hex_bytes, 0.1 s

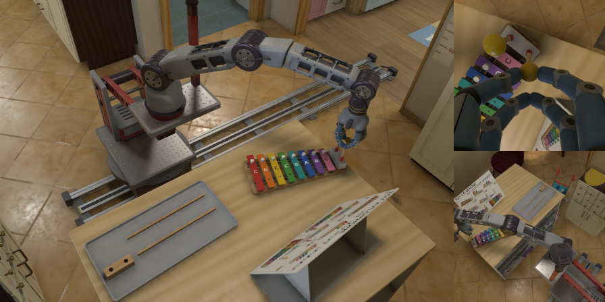R 442 1034 971, 1 100 0, 81 -1 -59, 15, tips 18 -15 145, 18 16 145, -18 5 146, -18 -4 146. Base. Camera 1204, 2 75 66, 100 -2 0

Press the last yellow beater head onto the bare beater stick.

800800800800800800F9B8007B881A80086E82780087483A80078C83A800800800
